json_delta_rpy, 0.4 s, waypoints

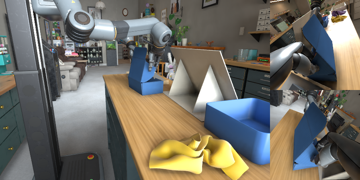R 513 -164 956, -16 16 -97, 41 91 8, 0, tips 17 38 123, 24 53 124, 6 51 124, -13 49 122. L 483 64 955, -14 -21 -97, -57 82 -10, 0, tips 16 -40 123, 24 -54 125, 6 -54 124, -13 -42 57. Base. Camera 194 -1040 1096, 25 93 -27, 97 -26 -1

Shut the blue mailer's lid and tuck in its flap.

{"right": {"position": {"x": -7.2, "y": 6.1, "z": 0.3}, "rotation": {"roll": 2.7, "pitch": -0.6, "yaw": 9.9}, "thumb": {"thumb_x": 3.4, "thumb_y": 24.9, "thumb_z": -11.0}, "index": {"index_x": -1.0, "index_y": -11.8, "index_z": -5.4}, "middle": {"middle_x": 0.0, "middle_y": -6.8, "middle_z": -3.9}, "ring": {"ring_x": 0.4, "ring_y": -5.0, "ring_z": -2.6}}, "left": {"position": {"x": -4.6, "y": -4.9, "z": 1.4}, "rotation": {"roll": -2.1, "pitch": -1.5, "yaw": -9.5}, "thumb": {"thumb_x": 4.3, "thumb_y": -24.8, "thumb_z": -11.1}, "index": {"index_x": -0.9, "index_y": 14.4, "index_z": -6.1}, "middle": {"middle_x": 0.0, "middle_y": 10.8, "middle_z": -5.6}, "ring": {"ring_x": 0.2, "ring_y": 0.8, "ring_z": 0.5}}, "base": {"forward": -0.1, "left": 0.0, "turn_left": 0.0}}
